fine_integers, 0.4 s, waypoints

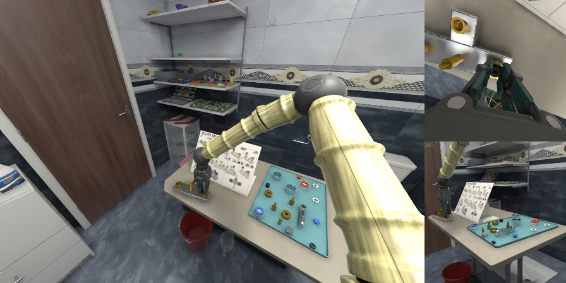R 685 48 68, 0 1 -100, -36 -93 -1, 20. Base. Camera 140 -1 702, 86 0 -51, 0 -100 0
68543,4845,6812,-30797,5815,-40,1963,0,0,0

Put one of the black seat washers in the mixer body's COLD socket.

68552,4840,6786,-30795,5817,-40,3702,15,0,3
